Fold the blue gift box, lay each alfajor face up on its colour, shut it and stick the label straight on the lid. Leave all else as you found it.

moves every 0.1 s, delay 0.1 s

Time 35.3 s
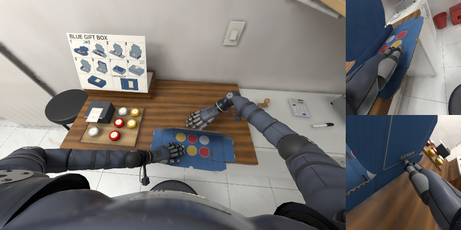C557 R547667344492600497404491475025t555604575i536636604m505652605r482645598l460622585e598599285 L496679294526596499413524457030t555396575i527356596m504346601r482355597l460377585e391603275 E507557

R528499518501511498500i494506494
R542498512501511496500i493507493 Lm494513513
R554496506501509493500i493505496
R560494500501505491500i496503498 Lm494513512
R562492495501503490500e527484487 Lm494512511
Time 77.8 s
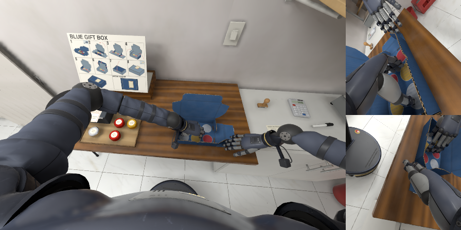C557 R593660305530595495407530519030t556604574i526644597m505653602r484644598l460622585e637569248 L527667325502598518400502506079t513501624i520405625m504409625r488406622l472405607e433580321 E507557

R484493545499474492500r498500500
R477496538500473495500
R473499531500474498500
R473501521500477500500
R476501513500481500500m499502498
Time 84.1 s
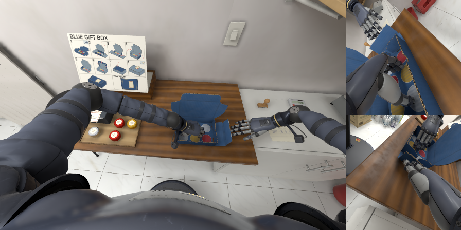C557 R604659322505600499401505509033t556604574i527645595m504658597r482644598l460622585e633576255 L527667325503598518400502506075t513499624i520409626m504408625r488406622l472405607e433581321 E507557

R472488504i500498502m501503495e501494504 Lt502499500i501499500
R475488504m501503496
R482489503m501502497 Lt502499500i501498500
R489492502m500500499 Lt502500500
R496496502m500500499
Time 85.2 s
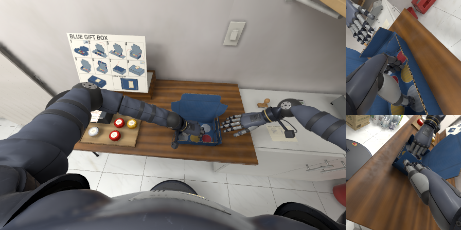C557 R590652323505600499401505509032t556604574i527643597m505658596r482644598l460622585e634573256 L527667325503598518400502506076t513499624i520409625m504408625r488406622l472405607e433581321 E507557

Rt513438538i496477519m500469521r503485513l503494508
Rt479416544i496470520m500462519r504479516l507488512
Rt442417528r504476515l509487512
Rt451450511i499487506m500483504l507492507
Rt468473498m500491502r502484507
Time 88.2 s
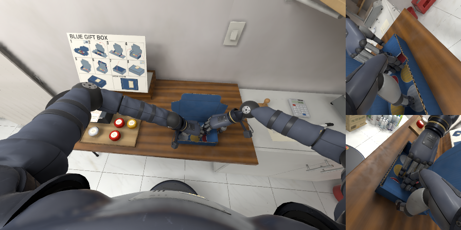C557 R557660327505600500400505508029t516528622i521571624m504573624r488577622l473579609e623583270 L527667325503598518400502505076t513499624i520409625m504408625r488407622l472405607e433580321 E507557

R500508501t501506499i500499500m500502500
R500508501t500503500i500499500m500501500
R500508501t500502500i500497500m500499500r500497500l500497500
R500508501
R502507501t500503500i500497500m500500501r500498500l500498500
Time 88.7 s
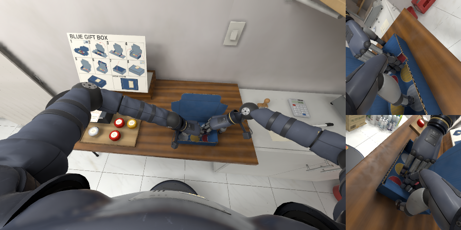C557 R557662327504600500400504508029t515528623i521571625m504573624r488570622l472572609e623585270 L527667325503598518400502505075t512498624i520408625m504408625r488409622l472405607e433580321 E507557

R502505501t500504500l500498500
R502503501500499499500i500498500m500500501
R503503501i500497500m500498500r500499500l500498500
R503502501499498499500t500505499i500496500m500497499l500498500
R503502501t500506498i500495499
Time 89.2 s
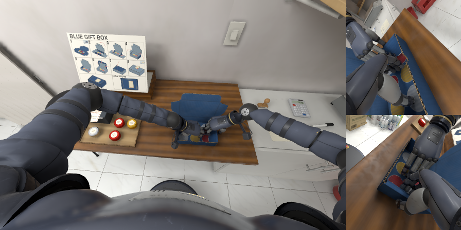C557 R558663327505600500400505507026t515530624i521570625m504572625r488569622l472569609e623585270 L527667325503598518400502505076t512499624i520408625m504408625r488406622l472405607e433580321 E507557

Rt500505499i500495499m500498500r500499500l500498500
R502502501500499500500t500506499i500494499m500498500r500499500
Rt500506499r500499500
R502501501t500508498i500493499m500497500r500498500
Rt501509497i500492498m500497499l500499500
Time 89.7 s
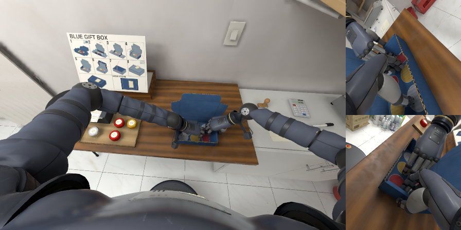C557 R558664327505600500400505505021t515533623i521568625m504569625r488567622l472567610e622585270 L527667325503598518400502506076t513499624i520409625m504408625r488406622l472405607e433580321 E507557

Rt501510497i500491498m500497499l500498500
Rt501511497i500490498m500496499r500498499
Rt501512496r500497499
Rt501513496i500489497
Rt501515495i500488497m500496499r500499500l500499500
hold
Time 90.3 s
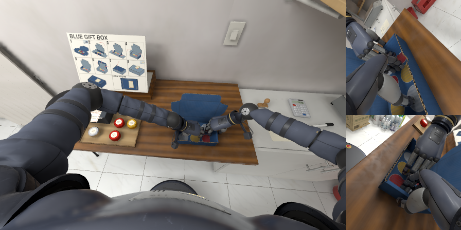C557 R559664327505600500400505505018t515534623i521566625m504567625r488565621l472565610e623585270 L527667325503598518400502506076t513499624i520409625m504408625r488406622l472405607e433580321 E507557

Rt502517494i499488497m500495499r500498500
Rt502518493i499487496
Rt502520493i499486496m501495498
hold
Rt502522492i500485496m500494498r500497499l501499500
Rt502523491i500484495
Rt502524490i500483495m500493498
Rt503525489i500483494
hold
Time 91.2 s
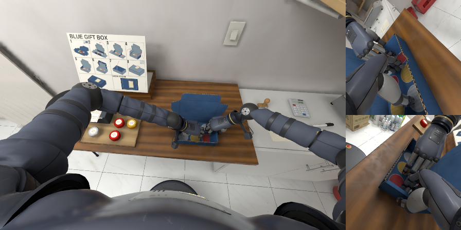C557 R559663327505600500400505505016t515534623i521566625m504566625r487564621l473563609e623585270 L527667325503598518400502506076t513499624i520409625m504408625r488406622l472405607e433580321 E507557

Rt503526488i499482494
hold
hold
hold
hold
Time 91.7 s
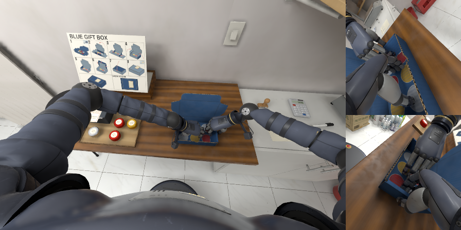C557 R559664327505600500400505505016t515535623i521565625m504566625r487564621l473563609e623585270 L527667325503598518400502506076t513499624i520409625m504408625r488406622l472405607e433580321 E507557

hold
hold
hold
R500500501500500503500
R501499501500500507500
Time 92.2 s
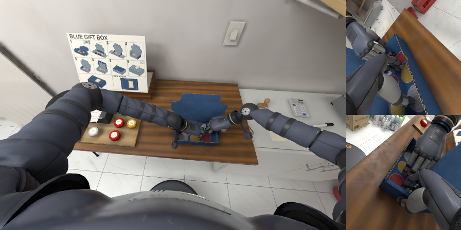C557 R559664326505600500400505505013t515536623i521564625m504564624r487563621l473563609e623585270 L527667325503598518400502506076t513499624i520409625m504408625r488406622l472405607e433580321 E507557

R501498502500499509500
R501497502500499509500t503524490i500484494m500494498r501498500l500499500e502500495
R500496502500499509500
R500495501501500508500i499484494m500494498r500498499l500498500
R499495501501500506500t503522491r500498499l500498500
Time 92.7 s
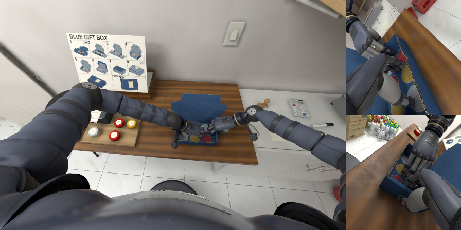C557 R560664326490599500401490504004t515540622i521559624m504560623r488561621l473562609e623586267 L527667325503598517400502506076t513500624i520409625m504408625r488406622l472405607e432580321 E507557

Rt503523490
Ri500486495m501496499r500499500l500498500
Rt504524489i500485495m501495498
Rl500498499
hold
R497497503500500499500
R496499503500500492500
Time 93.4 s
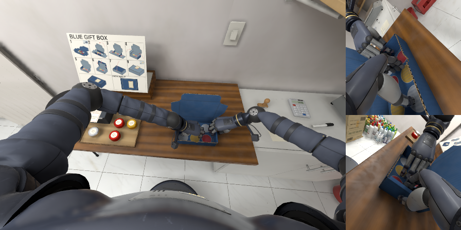C557 R560663326487599500401487504004t514540623i520559625m504559624r488560620l472560609e623587265 L527667325503598517400502506076t513500624i520409625m504408625r488406622l472405607e433580321 E507557

R495501502500500484500
R494503502499500480500
R495505502499500480500t503519492i500489496m500496499
R497505502500500487500t501507498i500496499m500499500
R499505502t500500499i500501500m500501500r500501500l500501500
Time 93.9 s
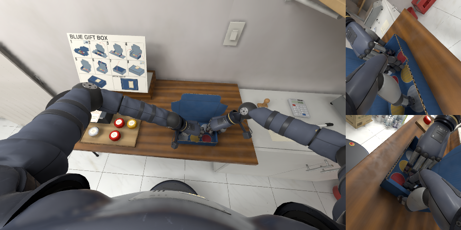C557 R559664327516599499401516504004t515539623i520558624m504558623r488560620l473559609e622583273 L527667325503598518400502506076t513499624i520409625m504408625r488406622l472405607e433581321 E507557

R499506502t500499499i500503500m500503500r500503500l500503500
Rt500499499i500504500m500504500r500504500l500505500
R500502502t500498500i500505501m500505501r500505500l500505500
R501500502t500492501i500505501m500505502r500505501l500508500
R501492502500501501500t500490501
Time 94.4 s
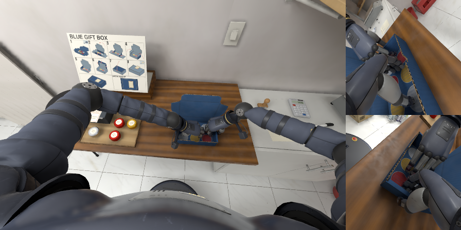C557 R559665326518598499402518504013t515535623i520563625m504563623r488564620l473563609e621584274 L527667325503598518400502506076t513499624i520409625m504408625r488406622l472405607e433581321 E507557

R501483502500501502500t500493501i501502500m500502501
R503474502500501503500
R506470502500502503500i501501500m500501500e511484494
R511476502500501503500
R514487501499499504500r500501500
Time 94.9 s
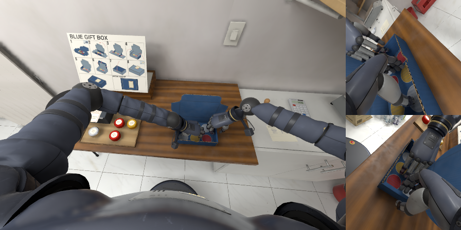C557 R560655327514599499401514506026t514526624i521567625m504567625r488567621l473570609e625579271 L527667325503598518400502506076t513499624i520409625m504408625r488406622l472405607e433581321 E507557

R510495501
hold
hold
hold
R501507502501501500500
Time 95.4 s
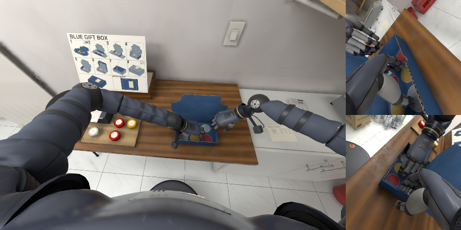C557 R564651326511599499401511505026t514526624i521567625m504567625r488568621l473570609e627577269 L527667325503598518400502506076t513499624i520409625m504408625r488406622l472405607e433581321 E507557

R501513502
R501514501
R501514501
R502517501i500503501
R504520501i499506502m500503501
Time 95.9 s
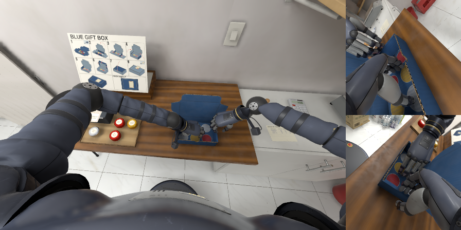C557 R563654327509600500401509506022t514526624i521562623m504564624r488568621l473570609e627579270 L528667326503598518400502505075t512498624i520408625m504408625r488406622l472405607e434581322 E507557

Ri499508503m499505502
R507518501i499510504m499506503
Ri500512504m499507503
R507516502i500513504m500508504
R507507502i500515504m500509504
R507497502499500498500t501496500i500520504m500514504r500504500l500505501
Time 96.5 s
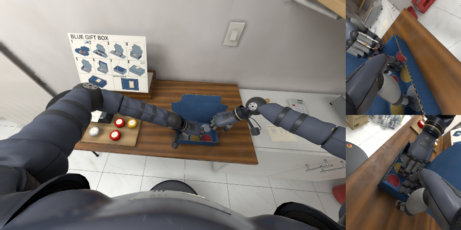C557 R563654327509600500401509506022t514526624i521562624m504564624r488568621l473570609e627579270 L528667326503598518400502505075t512498624i519408625m504408625r488406622l472405607e434581322 E507557

R508492502498502500500t501488500i499529501m500521502r500512500l500512501
R509487501496505502500t500486500i500519499m500519500r500512501l500514500
R516480500490512506500i500503499m500508498r500510500
R523477501484519511500t500495500i501494499m500498498
R528477504479526516500
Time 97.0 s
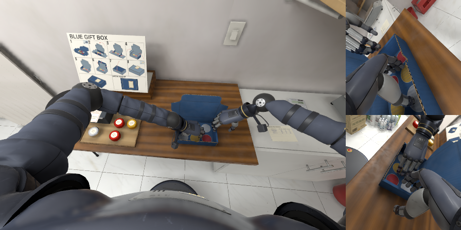C557 R567647326505600492401506515061t515513624i521589626m504587626r488581622l473584609e629576266 L528667325503598518400502506076t513499624i520409625m504408625r488406622l472405607e433581321 E507557

R529479506476530520500i500497500m500497500e507494488
R528479511477531522500
R525477516480531523500
R519477520483531525500
R513477523486532527500
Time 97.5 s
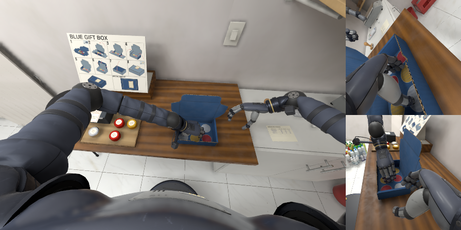C557 R580632330450579465429487570057t515511624i521583625m504583625r488583621l473585609e632574258 L527667325503598518400502506076t513499624i520409625m504408625r488406622l472405607e433581321 E507557

R500478526490532529500e499520480
R487480527495532529500e496529474
R477483525498530527500e491536472
R471485523500527524500e485540474
R468490517501520517500e481538481
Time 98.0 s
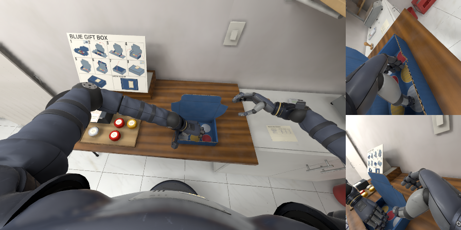C557 R576620343409542495483475596057t515511624i521583626m504583625r488583621l473585609e631585248 L527667325503598518400502506076t513499624i520409625m504408625r488406622l472405607e433580321 E507557

R466494512501512510500e481532490
R466498508e482526497
R469500505500502501500e484521501
R477501504e489514502
R485501503e493508502
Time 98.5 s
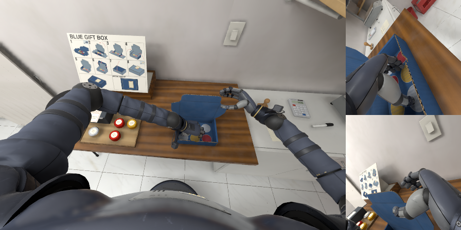C557 R558616349404525515508474596057t515511624i521583626m504583625r488583621l473585609e622601243 L528667325503598518400502506076t513499624i520409625m504408625r488406622l472405607e433581321 E507557

R493501502
hold
hold
R500502502
hold
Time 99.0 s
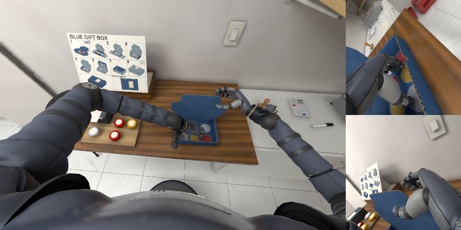C557 R554616349404525515508474596057t515511624i521583626m504583625r488583621l473585609e620603244 L527667325503598518400502506076t513499624i520409625m504408625r488406622l472405607e433581321 E507557

R500501502
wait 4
Rt500504500i500496500m500496500r500496500l500495500
Rt500512500i500488500m500488500r500488500l500488500
Rt500512500i500488500m500488500r500488500l500488500
Rt500511500i500487500m500488500r500488500l500488500
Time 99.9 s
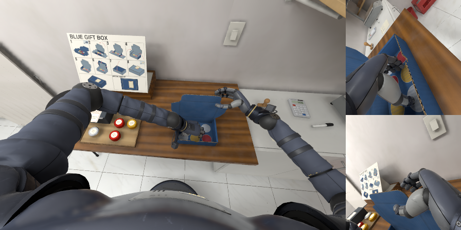C557 R554616349404525515508474596037t515520625i521573626m504573625r488573622l473574609e620603244 L527667325503598518400502506076t513499624i520409625m504408625r488406622l472405607e433581321 E507557

Rt500510500i500487500m500488500r500488500l500488500
Rt500510500i500494500m500489500r500489500l500493500
Rt500506500i500494500m500494500r500495500l500495500
Rt500504500m500497500r500497500
Rt500502499i500497499m500498499
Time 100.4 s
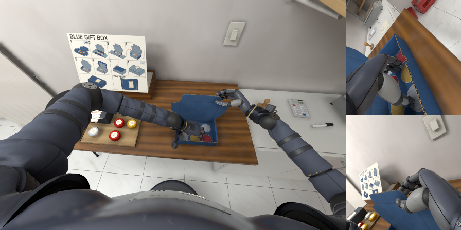C557 R554616349404525515508474596013t515532625i521560626m504559626r488560622l473562609e620603244 L527667325503598518400502506076t513499624i520409625m504408625r488406622l472405607e433581321 E507557

Rt500508498i500495498m500497499
Rt500502500i500500499m500501500
Ri500501501m500501501
Ri500502501m500501500
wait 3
R501501501501500500500
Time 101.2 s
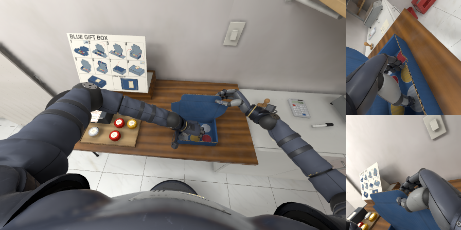C557 R554616349404525515508474596008t515535624i521559625m504559625r488559622l473562609e620603244 L527667325503598518400502506076t513499624i520409625m504408625r488406622l472405607e433581321 E507557

R501501500507499500500
R500501498515499499500e474528490
R500502495525500498500
R500503493533501498500e447543490
R500504492537501497500e445537498
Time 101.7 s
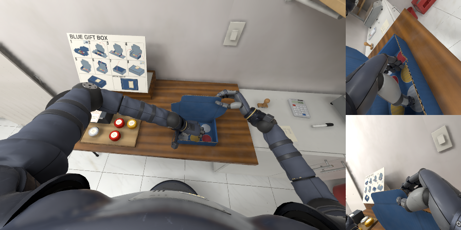C557 R554616347405523521506447585009t515535624i521559625m504559625r488559622l473562609e610613240 L527667325503598518400502506076t513499624i520409625m504408625r488406622l472405607e433581321 E507557

R499506492537502497500e453525506
R499507493536503497500t499500500
R499508494536505496500
R499509495536506494500i500496499
R499510496536507493500t496500500i500494499
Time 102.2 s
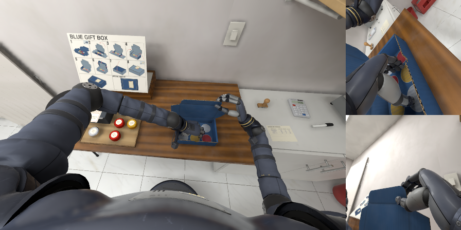C557 R554618342409507541504403524011t519535624i521565627m504559625r488559622l473562609e583627245 L527667325503598518400502506076t513499624i520409625m504408625r488406622l472405607e433581321 E507557

R498511497536508492500t494499500i500491498e487500522
R497512499535508491500t492499499i500489497e493497523
R496514501535508490500t491499499i500486496e497495525
R495514503534508488500i500485496e502492526
R496513504534509487500t497499500i500492498r500498500l500497500e505490525
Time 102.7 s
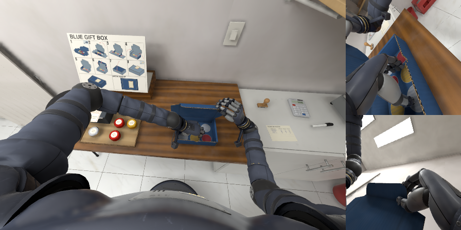C557 R553622341416489554486409460009t514536623i521562626m504559625r488559622l473562609e579625257 L527667325503598518400502506076t512499624i520409625m504408625r488406622l472405607e433581321 E507557

R498512504532508487500t501503500i500496499m500499500r500496500l500495500e505490523
R498511504526506488500t503508498i500494498m500498499e505492518
R498509505518505491500t502509497i500492497
R499506504509502494500t501505498i500492498
R499504504502500497500t500501500i500495499
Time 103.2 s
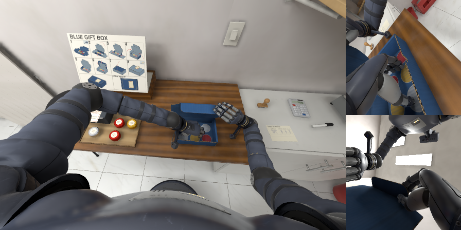C557 R553625341420479557468436430002t516542622i520562625m504557624r488555622l473557609e580622264 L527667325503598518400502506076t512499624i520409625m504408625r488406622l472405607e433581321 E507557

R500501503494498501500t499500500i500499500
R500499503485496504500t500499500i500501500m500501500r500501500l500501500
R501495503474494508500t500497500i500502500m500503500r500503500l500503500
R504492503465491512500t500495501i500503500m500504501r500504500l500504500
R509491502460490513500t500495501i500503500m500505501r500505500l500505500e505508474
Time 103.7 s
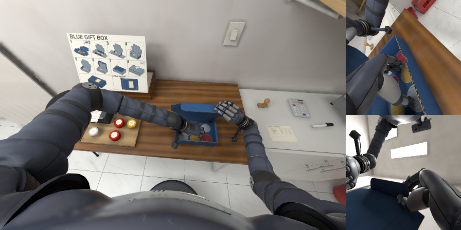C557 R553623341418486555478418447008t516540622i520566626m504559624r488557622l473559609e580624261 L527667325503598518400502506076t512499624i520409625m504408625r488406622l472405607e433581321 E507557

R515490503457489513500t499491501i501504499m500507500r500509500l500511500e510506472
R526490504458490512500t499491501i501504499m500506500r500509500l500508500e511503476
R537491505461491510500t499492501i501502499l500506500e517498481
R543496507463492507500t500495501i500499500m500502501e521495487
R543502510463494506500i500497501
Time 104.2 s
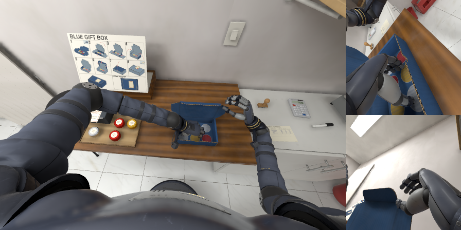C557 R565619341410505542502401517025t515528624i521570625m504567625r488568622l473570609e585626249 L528667325503598518400502506076t513499624i520408625m504408625r488406622l472405607e433581321 E507557

R534512517460497505500i500498500
R522522522457498504500t500499500
R511530526454499503500
R505535527453500502500e528482505
R499538524454501501500e527480508
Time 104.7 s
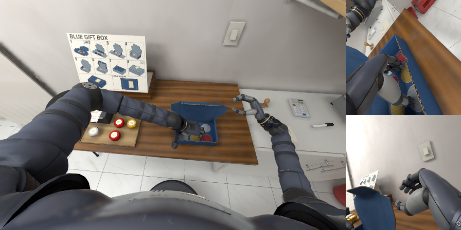C557 R578630350406524524506443582027t515526624i521568625m504568625r488568622l473570609e599620247 L527667325503598518400502506076t513499624i520409625m504408625r488406622l472405607e433581321 E507557

R494537518458501500500e523481511
R491530511468501499500e516485510
R492521506479501498500
R495511503489501499500
hold
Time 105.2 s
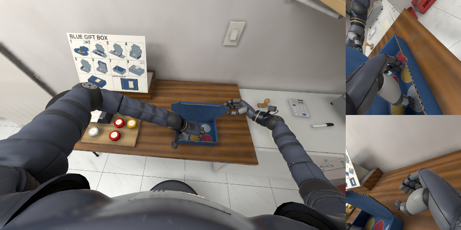C557 R575645356406534508508499600027t515526624i521568625m504568625r488568622l473570609e609611252 L527667325503598518400502506076t513499624i520409625m504408625r488406622l472405607e433581321 E507557

hold
hold
R496501500
R492501498
R490501494
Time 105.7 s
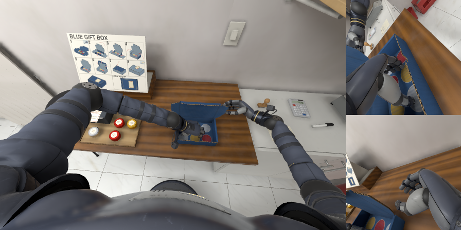C557 R573645355406534508508500600027t515526624i521568625m504568625r488568622l473570609e609611251 L527667325503598518400502506076t513499624i520409625m504408625r488406622l472405607e433581321 E507557

R490500490500499499500
R493500487
R495501485
R494502484
R491501485t501496501
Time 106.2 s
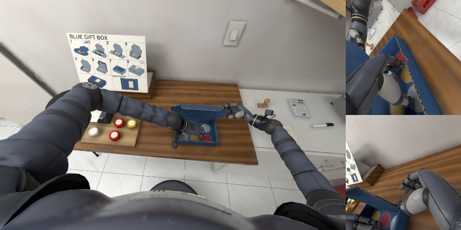C557 R570645348407535507508500600023t514530623i521568625m504568625r488568622l473570609e611611245 L527667325503598518400502506076t513499624i520409625m504408625r488406622l472405607e433580321 E507557

R487501489t501494501
R484501494t502492502
R481501500t502491502
R480501505
R483501506t503493501
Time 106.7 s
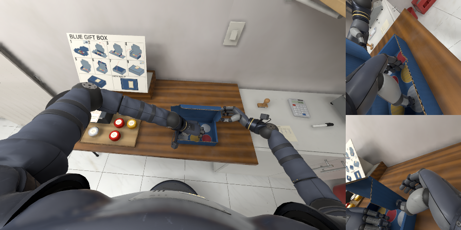C557 R562645345407535507507500600026t514527624i521568625m504568625r488568622l473570609e611612240 L527667325503598518400502506076t513500624i520409625m504408625r488406622l472405607e432580321 E507557

R485501505t502499501i500497501m500498500r500498500l499497500e499501504
R487500504t501507499i500499500e499500503
R489501503t501516497i500495499m500497499r500495500l500495500e498501501
R491501503t501512497i500497499r500495500l500496500
R492501504t501506499r500496500l500496500
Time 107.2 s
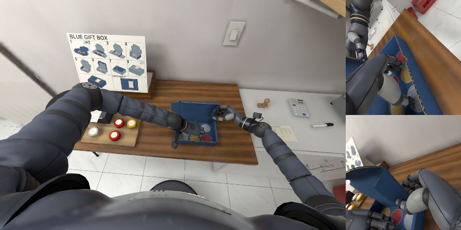C557 R556645346407535507507500600017t515533623i521565625m504565625r488564622l472565609e610613242 L527667325503598518400502506076t513499624i520409625m504408625r488406622l472405607e433581321 E507557

R495501504t501502500m500498500r500499500
R496501504t501502500i500498499r500498499
Rt501503500l500499500
R498501503t501504499m500499500r500499500l500499500
Rt501505499i500498500m500498500l500499500
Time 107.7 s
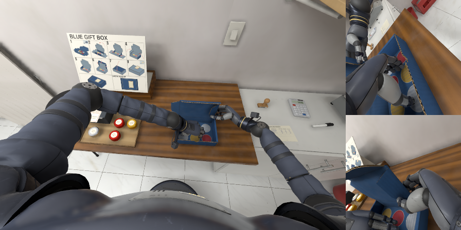C557 R554645346407535507507500600013t515535623i521563624m504563625r488562621l472563609e609613243 L527667325503598518400502506076t513499624i520409625m504408625r488406622l472405607e433581321 E507557

R499501503t501505498i500497500l500499500
Rt501506498m500498499r500498499l500499500
Rt501507498i500496499m500497499l500499500
Rt501508498i500496499l500499500
R501501502t501506498
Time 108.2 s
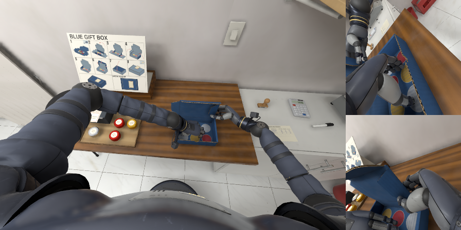C557 R554645347407535507507500600008t515538622i521561624m504561624r488561621l472561609e609614243 L527667325503598518400502506076t513499624i520409625m504408625r488406622l472405607e433580321 E507557

R503501501t500501500i500499500m500500499r500500501
R505501500t500498500i500501500m500501500r500501500l500501500
R509501499t500497500i500502500m500502500r500502500l500502500
R513501499t500497500i500503500m500503500r500503500l500504500
R514501500t500498500i500503500m500503500r500503500l500504500
